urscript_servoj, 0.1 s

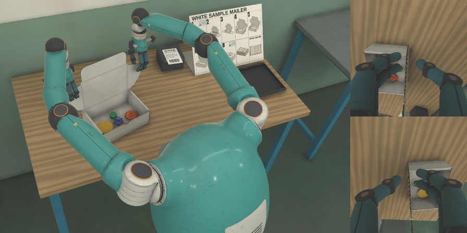R joints 115 40 -95 45 -62 89 26, 630 -159 1001, -7 9 -99, -100 -1 6, 26, tips 0 -22 145, 12 21 147, -12 21 147. L joints 104 39 -64 46 -88 100 30, 631 164 998, -6 -8 -99, 100 1 -6, 26, tips 0 22 145, 12 -21 147, -12 -21 146. Torso joints 451. Base. Camera -416 582 2123, 48 -46 -75, -61 -78 10
servoj([2.0019, 0.6971, -1.6547, 0.7790, -1.0820, 1.5515, 0.4576]) # right
rq_move(202) # right
set_thumb([0.000, -0.022, 0.145]) # right
set_index([0.012, 0.021, 0.147]) # right
set_middle([-0.012, 0.021, 0.147]) # right
servoj([1.8082, 0.6761, -1.1161, 0.7955, -1.5445, 1.7401, 0.5298]) # left
rq_move(203) # left
set_thumb([0.000, 0.022, 0.145]) # left
set_index([0.012, -0.021, 0.147]) # left
set_middle([-0.012, -0.021, 0.146]) # left
set_torso([0.451])
set_base([0.000, 0.000, 0.0000])

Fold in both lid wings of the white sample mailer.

rq_move(223) # right
set_thumb([0.000, -0.017, 0.145]) # right
set_index([0.012, 0.015, 0.147]) # right
set_middle([-0.012, 0.015, 0.147]) # right
rq_move(219) # left
set_thumb([0.000, 0.018, 0.146]) # left
set_index([0.012, -0.015, 0.147]) # left
set_middle([-0.012, -0.017, 0.147]) # left
